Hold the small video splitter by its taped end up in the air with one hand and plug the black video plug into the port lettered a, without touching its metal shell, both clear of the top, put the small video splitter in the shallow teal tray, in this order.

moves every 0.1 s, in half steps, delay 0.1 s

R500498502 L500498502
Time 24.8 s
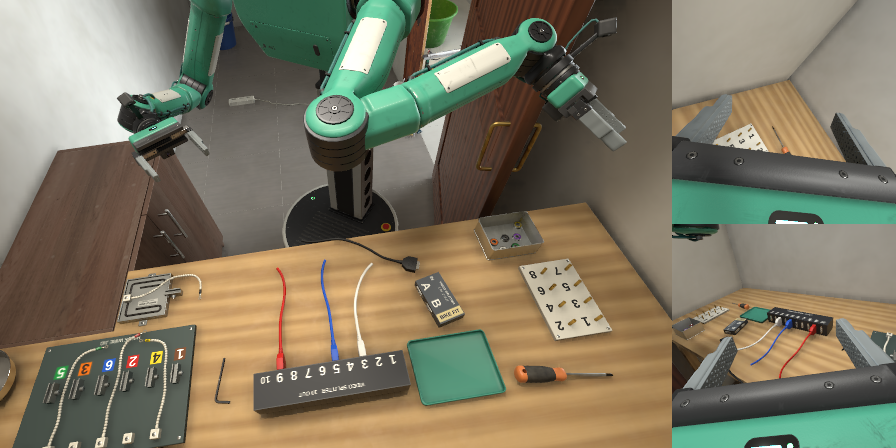C554 R406633391567511427427495432110e370665516 L612605367563538432444461427110e495592366

L496504502504504498500
L490514501510508497500
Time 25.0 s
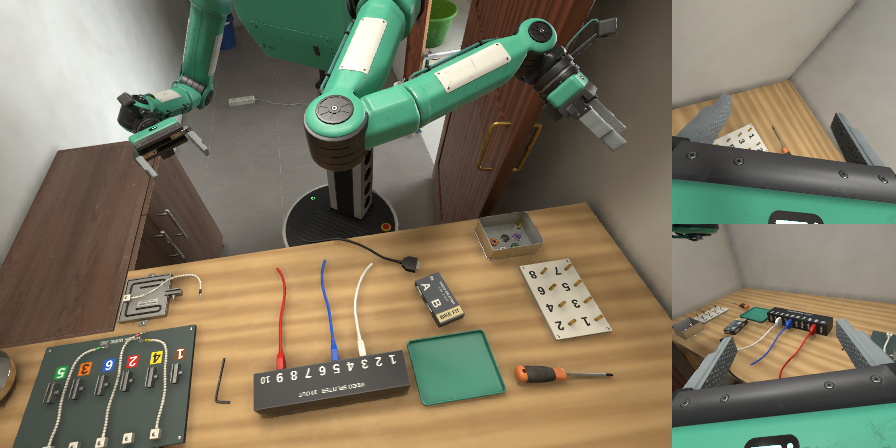C554 R406633391567511427427495432110e370665516 L612605367562538432443462427110e494593366

L480526502518514498500
L472536499524522496500
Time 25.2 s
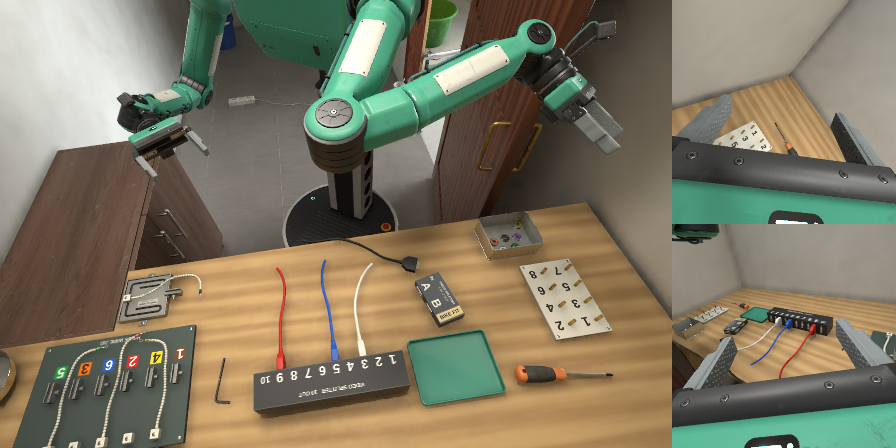C554 R406633391567511427427495432110e370665516 L610608367560542432440467427110e494595366

L468540497527526495500
L466542497527528495500
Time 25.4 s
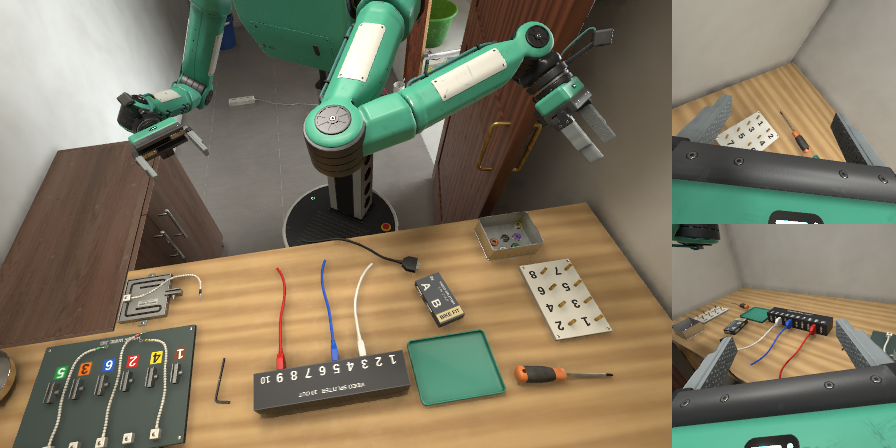C554 R406633391567511427427495432110e370665516 L607611366556546431434474429110e494597367

L464542496524528496500e490548517
L466542495524528496500
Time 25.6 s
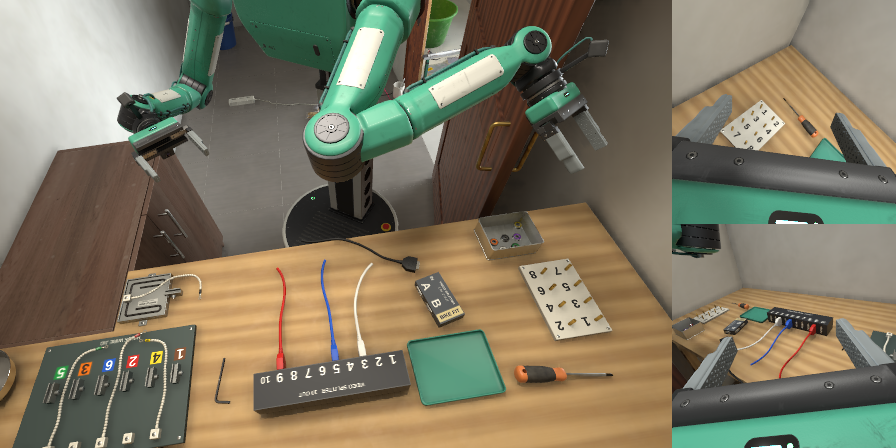C554 R406633391567511427427495432110e370665516 L604616366550552430427482434110e493602368

L466542495524530496500
L466542497524530496500
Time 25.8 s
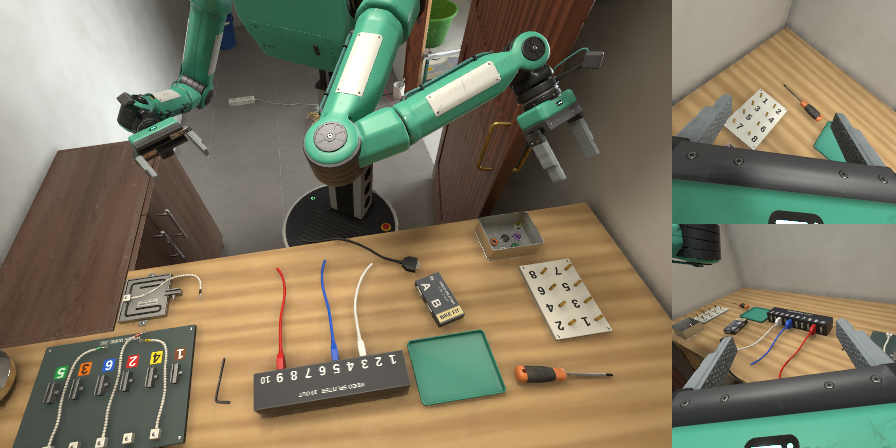C554 R406633391567511427427495432110e370665516 L599622365542559431419490443110e492609371

L464542494522532498500
L462542494520532498500
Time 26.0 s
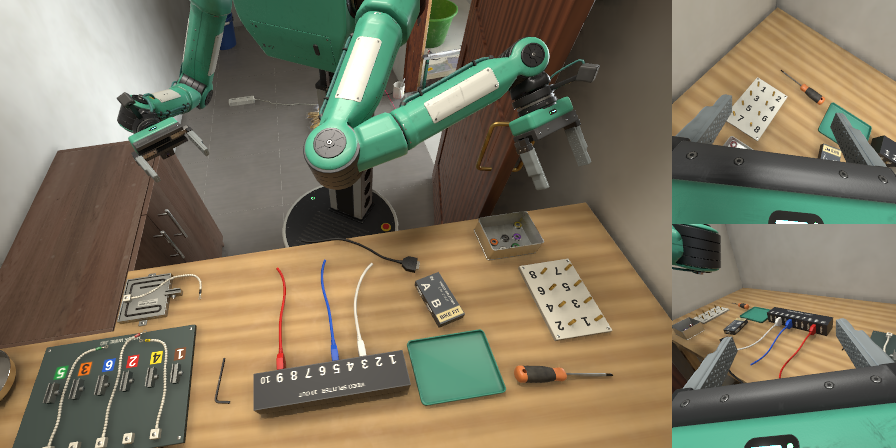C554 R406633391567511427427495432110e370665516 L595626364534564432413496452110e492613372

L464540494518534500500
L464540494516534500500
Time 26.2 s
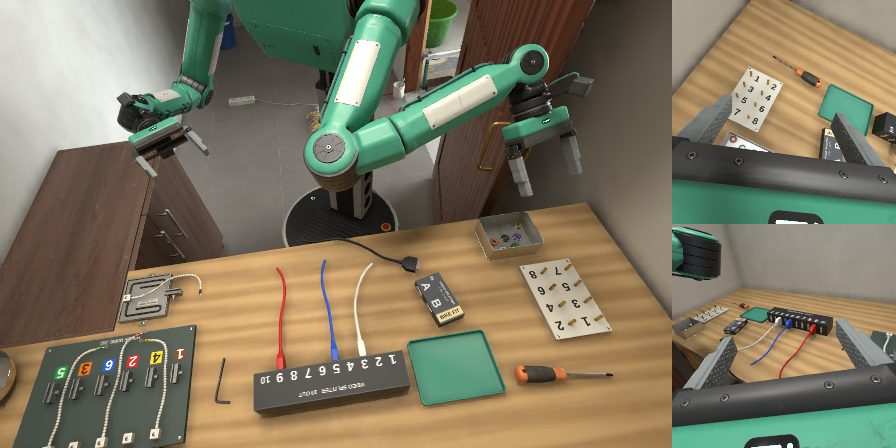C554 R406633391567511427427495432110e370665516 L591631363527569433407499463110e492617374

L465540492516534502500
L465540492514536501500
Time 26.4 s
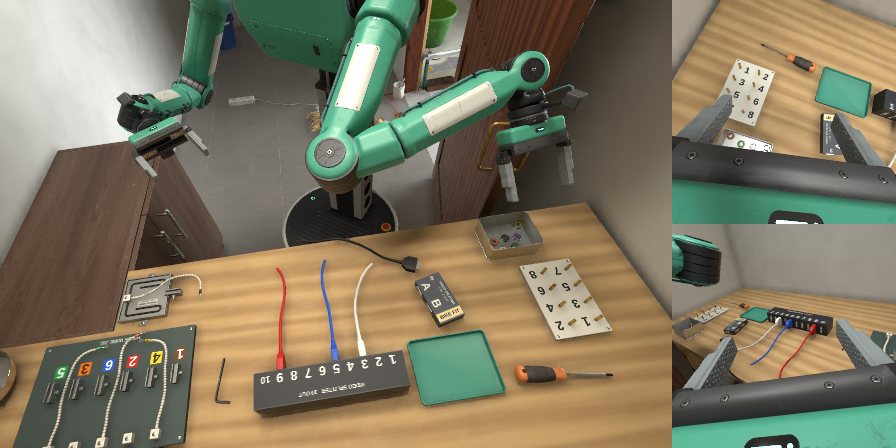C554 R406633391567511427427495432110e370665516 L589634362520572434404501471110e492618375

L464540494514536501500e496502502
L463538492512536501500e491474491
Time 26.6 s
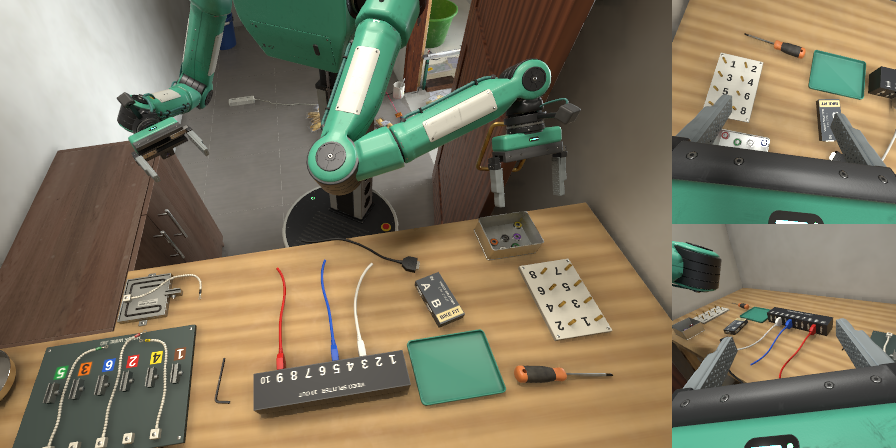C554 R406633391567511427427495432110e370665516 L584640361509576436401502487110e492621376

L463536490510536503500e492458483
L465536492510538505500e496456479
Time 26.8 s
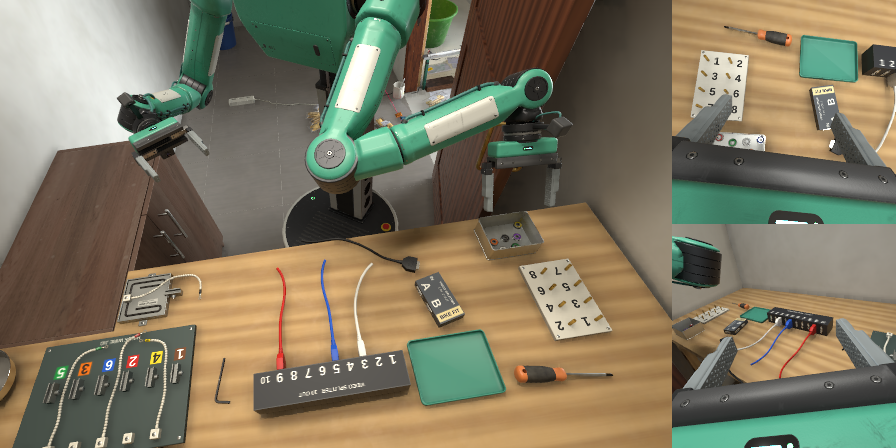C554 R406633391567511427427495432110e370665516 L580644360500579438400501501110e491617374

L464536494508538505500e500456482
L464536494508538505497e500458484
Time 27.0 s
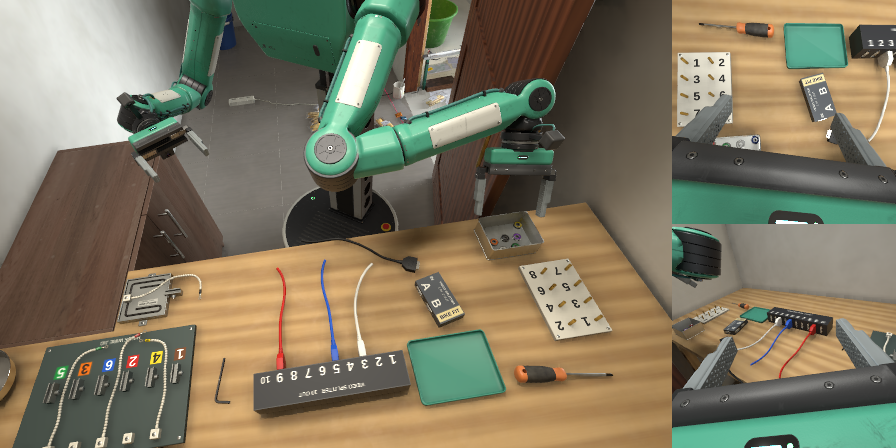C554 R406633391567511427427495432110e370665516 L576648359490581442401499515110e492613372

L464534494508536505500e499462486
L466534497506536505495e504460484
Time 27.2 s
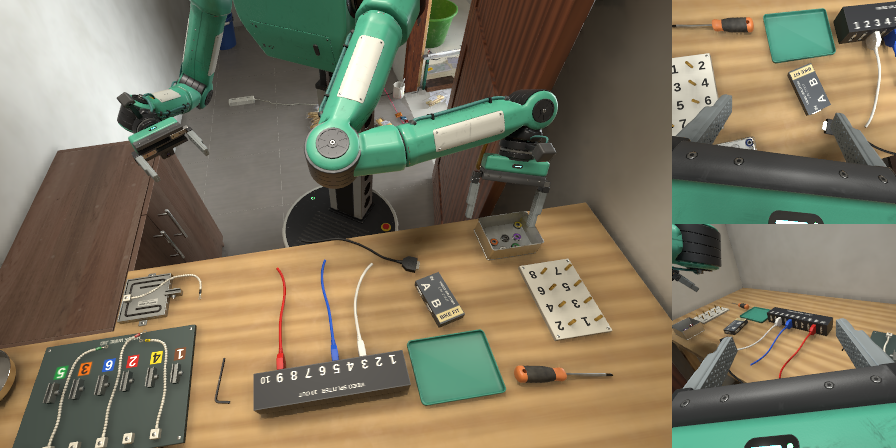C554 R406633391567511427427495432110e370665516 L572652358481582446404497528110e492609371

L466534499504538502500e506458484
L466532499504538502500e507460487
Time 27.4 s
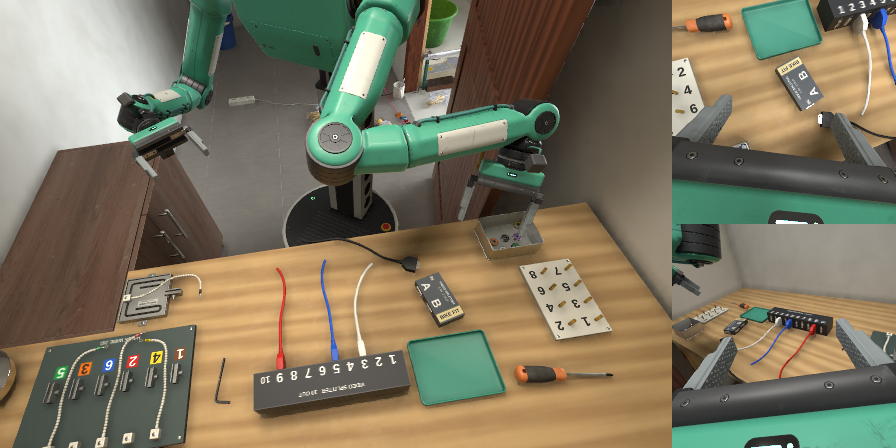C554 R406633391567511427427495432110e370665516 L569655358475582449407495537110e492606370

L466532501504538504496e507464487
L468532501502538504493e511464487
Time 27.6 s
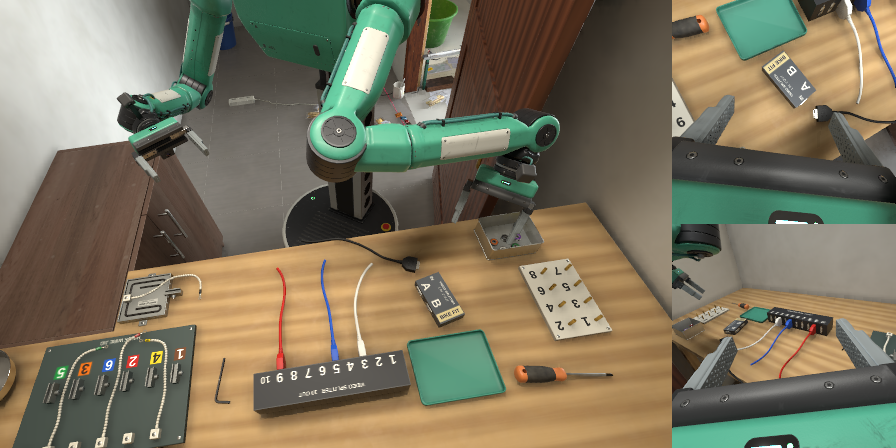C554 R406633391567511427427495432110e370665516 L565660357465583455415493553101e494600367

L468532503502538502500e511464489
L467530505500538502495e511464489
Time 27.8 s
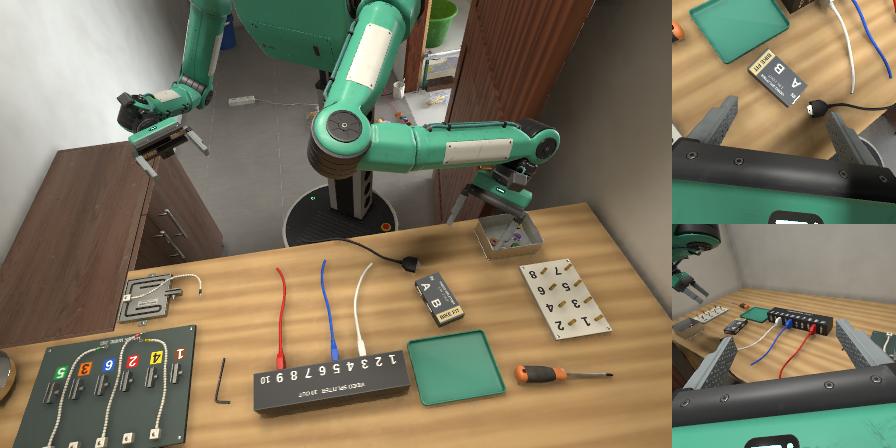C554 R406633391567511427427495432110e370665516 L561663357459582461424492564098e495597366

L469532507500538502500e513466489
L469530507498538502496e515464489
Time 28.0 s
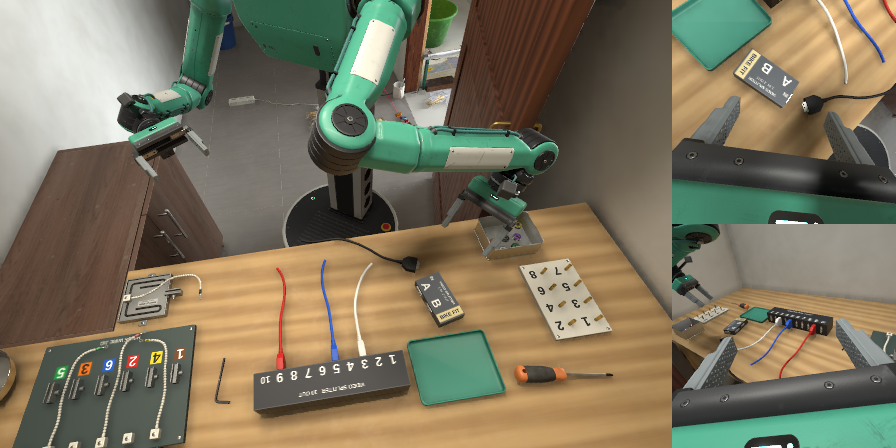C554 R406633391567511427427495432110e370665516 L558667358453582467434492574093e497593365

L471530509498538502500e513468491
L471530511498538500495e509478495
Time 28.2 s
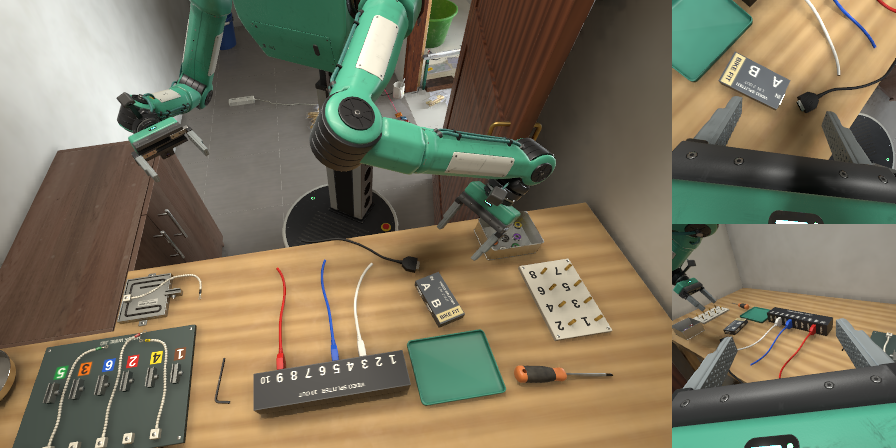C554 R406633391567511427427495432110e370665516 L555670359448581473445492583089e499590364

L469530511498538500500e496502502
L471530511498538500496
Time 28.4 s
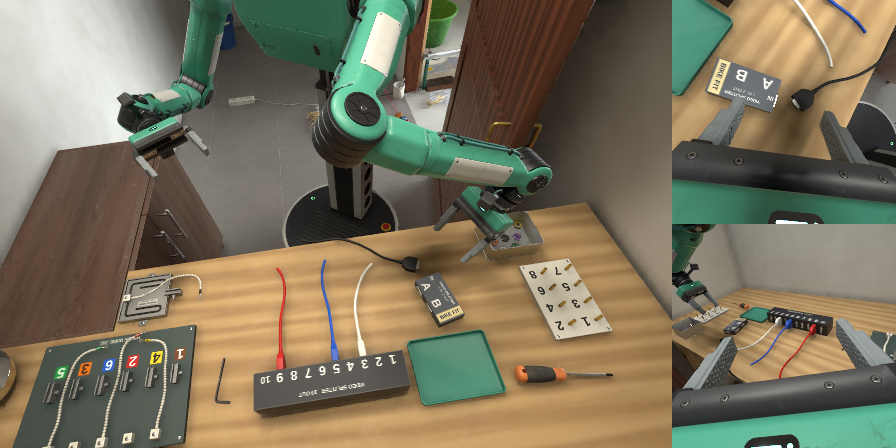C554 R406633391567511427427495432110e370665516 L552674359445581480457493590084e499589364

L471532513496538500500
L471532513496538500497
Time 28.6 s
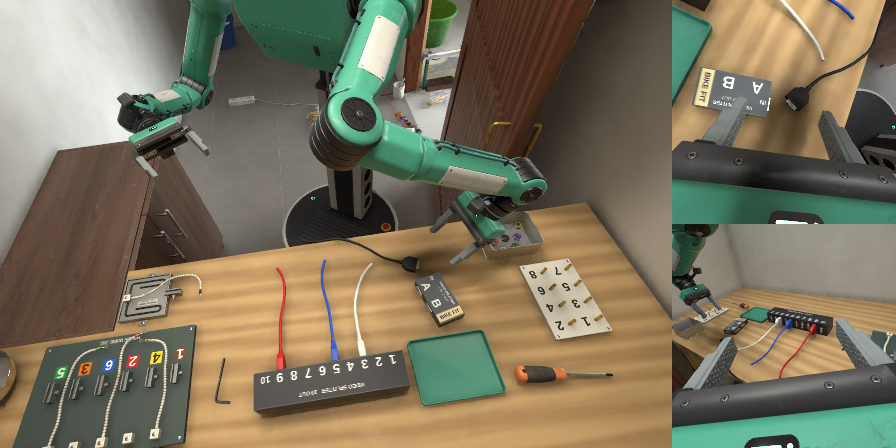C554 R406633391567511427427495432110e370665516 L549677360442581487470494595080e497593365

L472534515496538498500
L473536513496538498497
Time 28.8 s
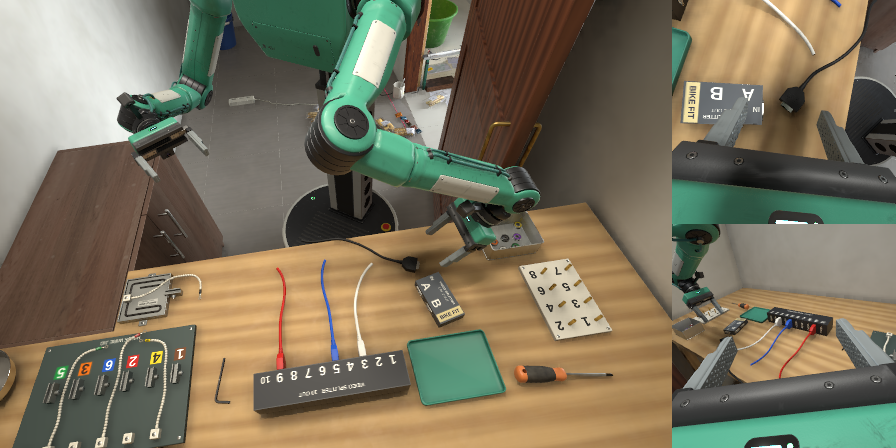C554 R406633391567511427427495432110e370665516 L546681362442581495484495599077e494597367

L473542513494536495500
L473548513495536493500
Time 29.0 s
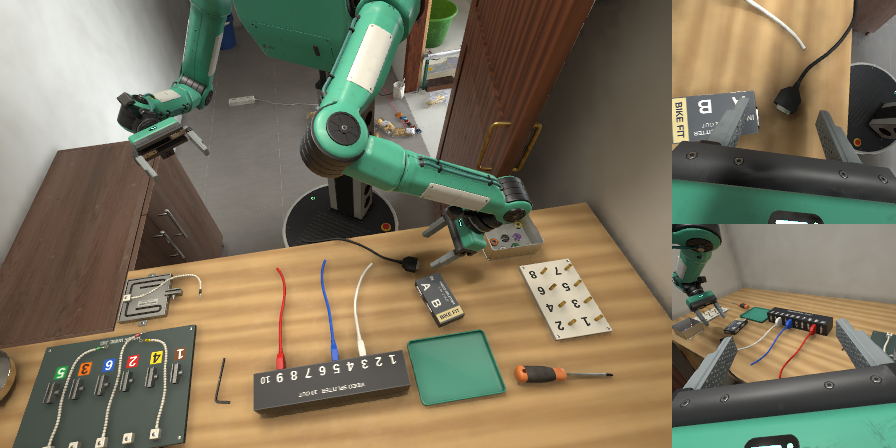C554 R406633391567511427427495432110e370665516 L543686363442582501498497600074e491601369

L473552513495536491500
L473556511495536489500
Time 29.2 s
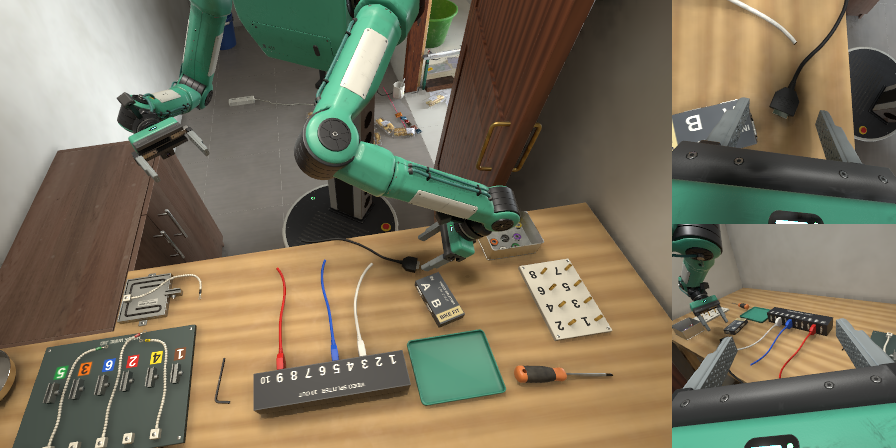C554 R406633391567511427427495432110e370665516 L541690364444583506508498600074e489603370

L475550511495532489500
L481536508497524492497
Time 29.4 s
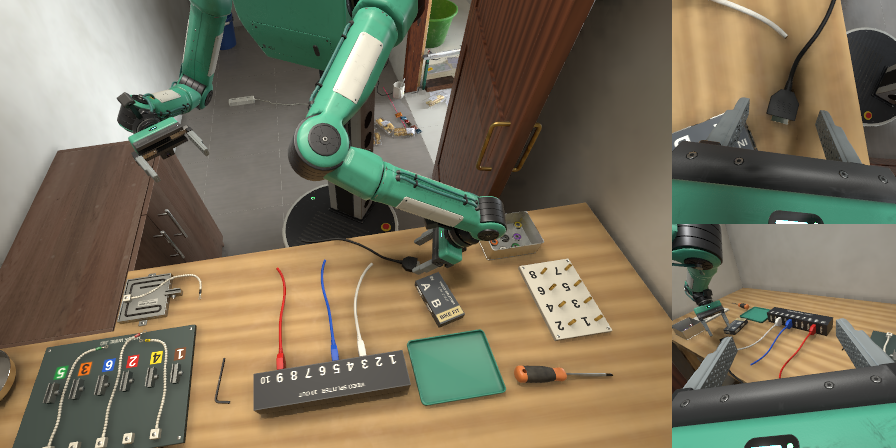C554 R406633391567511427427495432110e370665516 L537697365450586512523499597074e483610375

L491520505498514496497
L498508504
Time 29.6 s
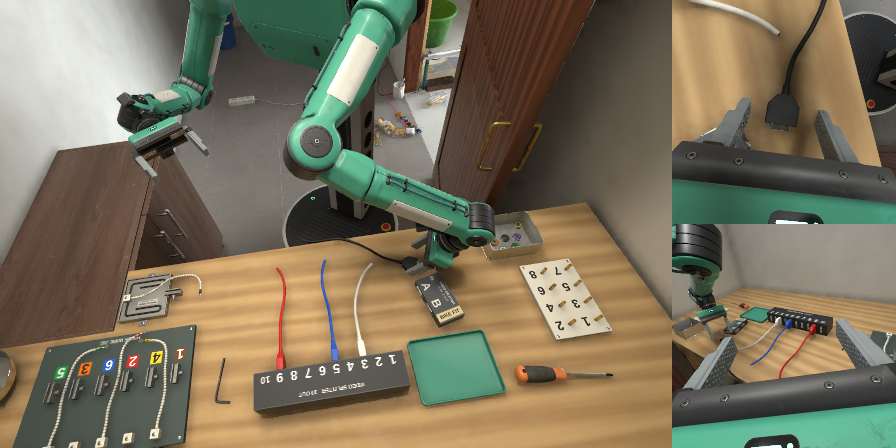C554 R406633391567511427427495432110e370665516 L536700366452587515529500596071e481611377

hold
hold
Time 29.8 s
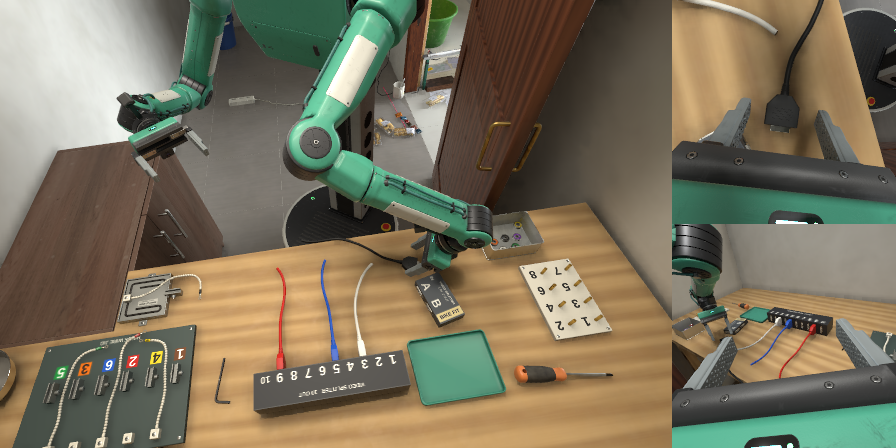C554 R406633391567511427427495432110e370665516 L536700366452587515529500596071e481612377

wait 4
L502498502
L502496504
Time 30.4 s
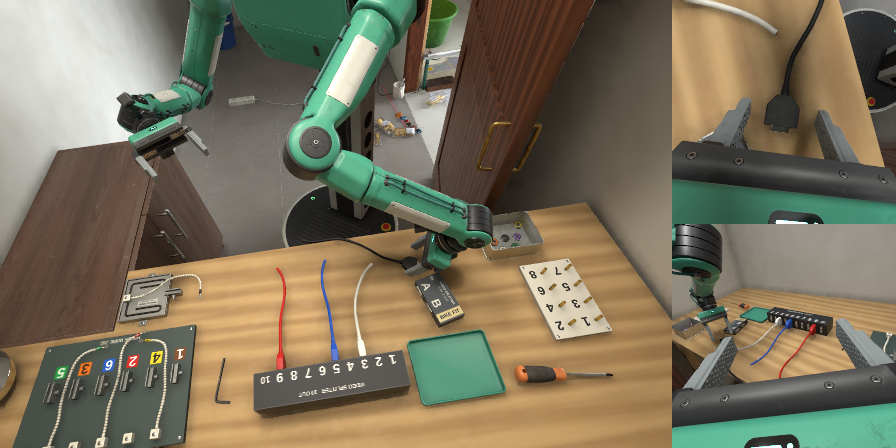C554 R406633391567511427427495432110e370665516 L536700366452587515529500596071e481611377

hold
hold
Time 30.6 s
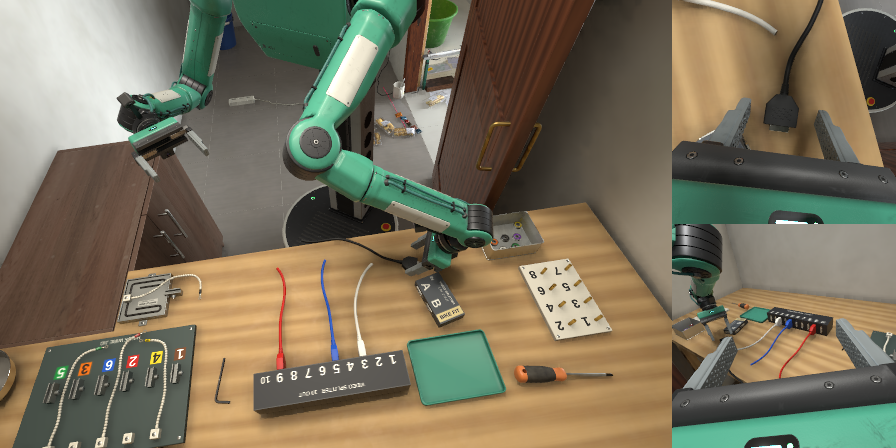C554 R406633391567511427427495432110e370665516 L536700366452587515529500596071e481611377

L500500502500500500497
L500506502
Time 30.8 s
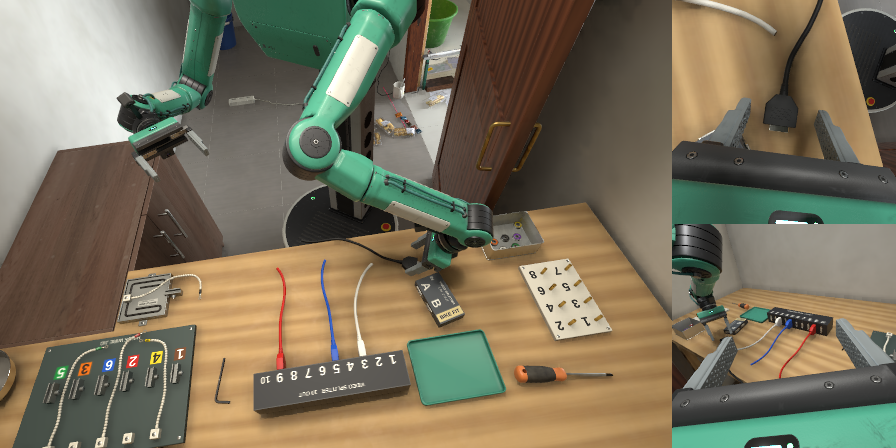C554 R406633391567511427427495432110e370665516 L536700366452587515529499596070e481611377

L498510502500500500491
L498516502498498500500
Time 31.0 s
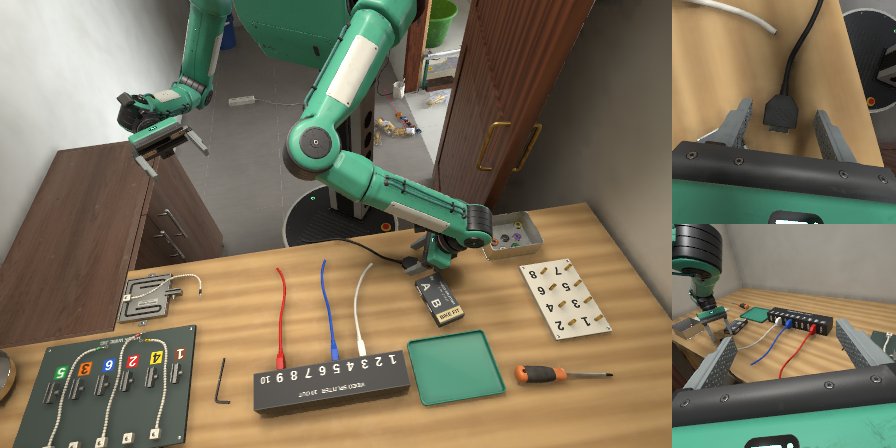C554 R406633391567511427427495432110e370665516 L536701366452587515529499596061e481612377

L496520502498498500497
L498518502500498500500
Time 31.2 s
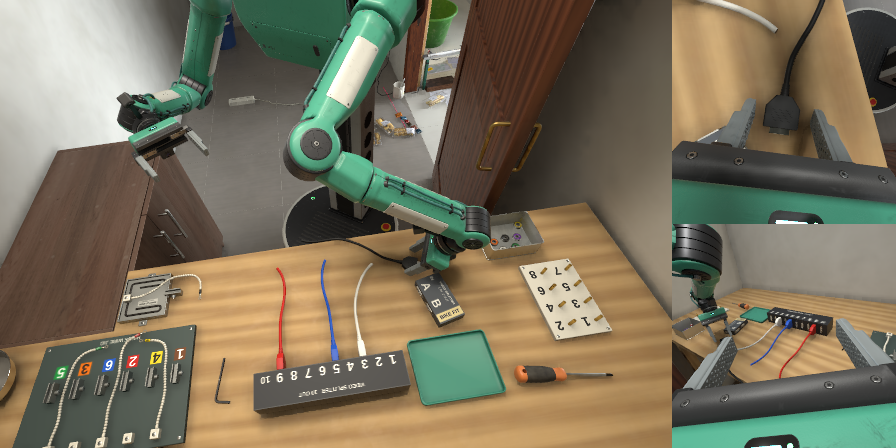C554 R406633391567511427427495432110e370665516 L535703366452587514528500596058e481613378

L498512502
hold
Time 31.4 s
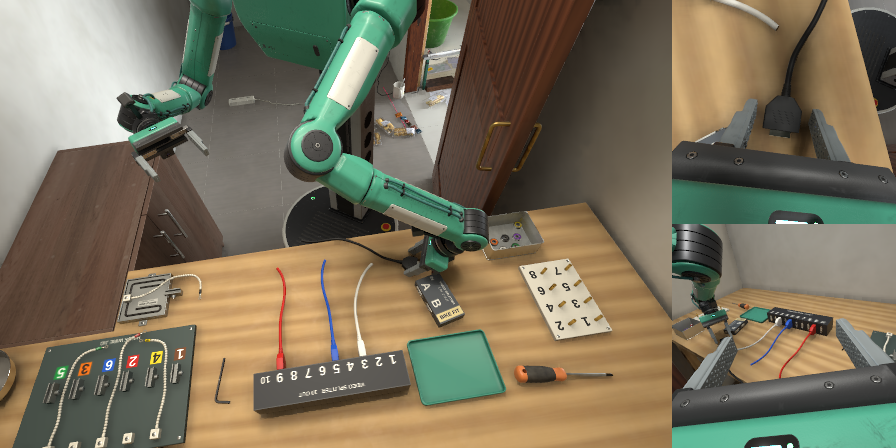C554 R406633391567511427427495432110e370665516 L535705366452587514528500596058e481614378

hold
hold
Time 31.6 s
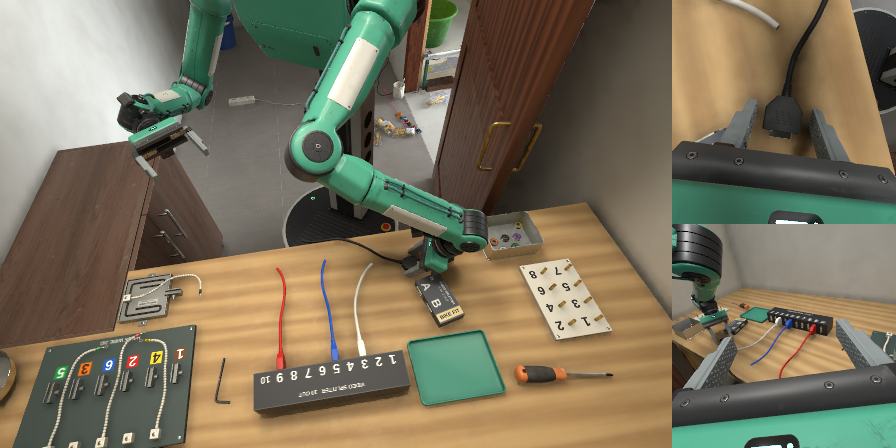C554 R406633391567511427427495432110e370665516 L535705366452587514528500596058e481614378

L500500500500500500460
L500500500500500500460
L502498502500500500460
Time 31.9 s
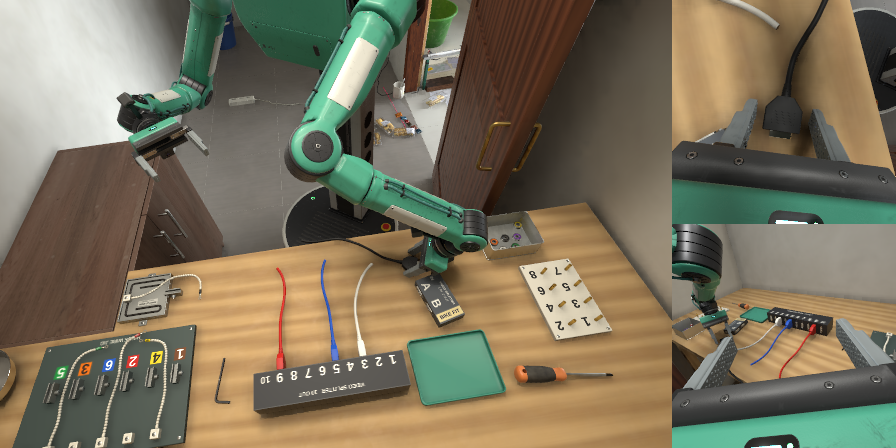C554 R406633391567511427427495432110e370665516 L535705366452587514528500596040e481614378

L502498502500500500490
L502498502500500500490
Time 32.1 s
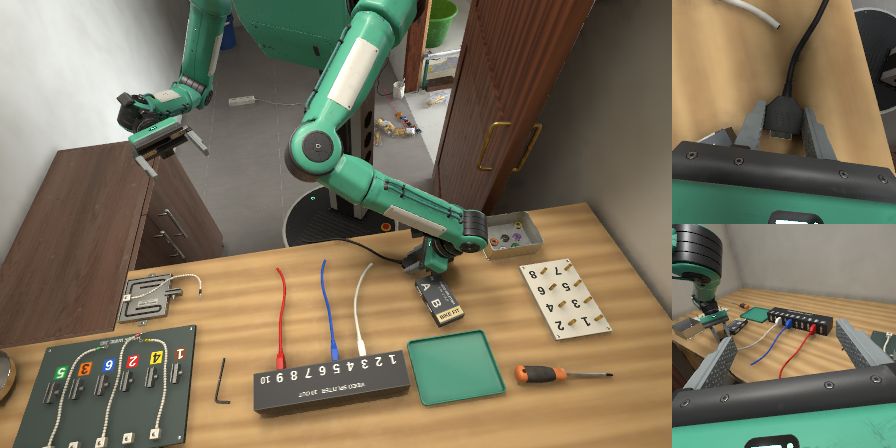C554 R406633391567511427427495432110e370665516 L535705366452587514528499596039e481614378

L500498502500500500490
hold
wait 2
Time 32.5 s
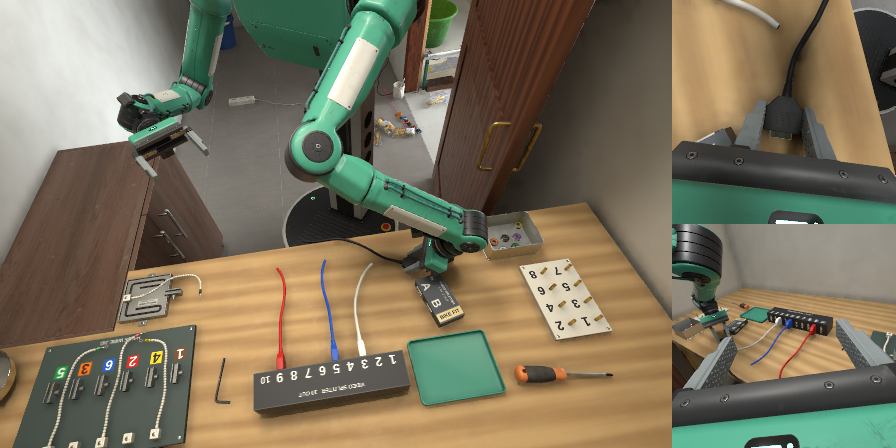C554 R406633391567511427427495432110e370665516 L535705366452587514528499596039e481614378

hold
L500474502
L494448501e484464494
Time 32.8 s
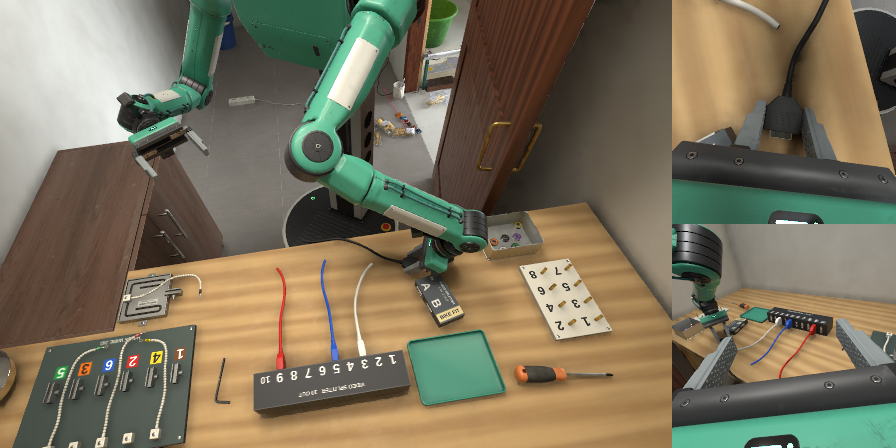C554 R406633391567511427427495432110e370665516 L535705366452587514528499596039e481614378

L474430501498506500500
L449426503500512500500
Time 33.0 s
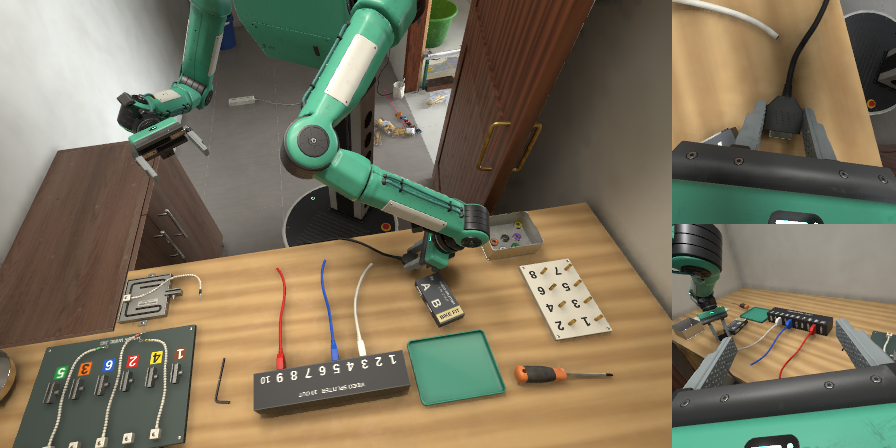C554 R406633391567511427427495432110e370665516 L533696366452587514529500596039e477608378

L423440504500518500500
L405462504500522502500e423454542
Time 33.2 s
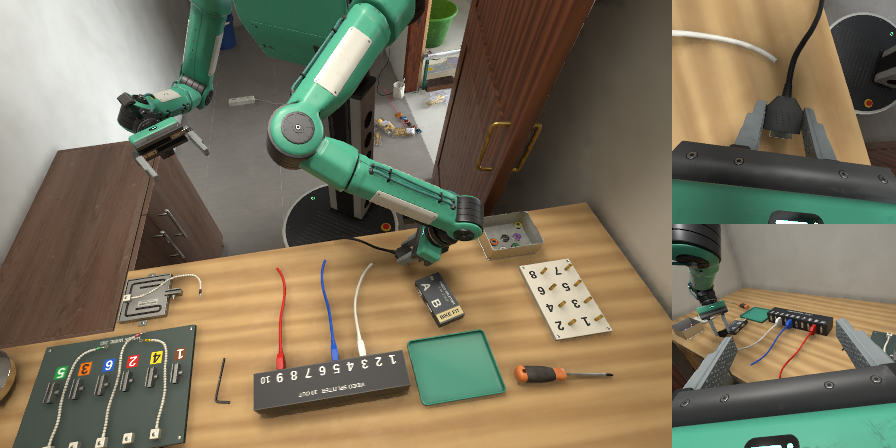C554 R406633391567511427427495432110e370665516 L525690366454587517535500594039e470603381

L397486506502524502500e434444537
L397502504502524500500e440450540
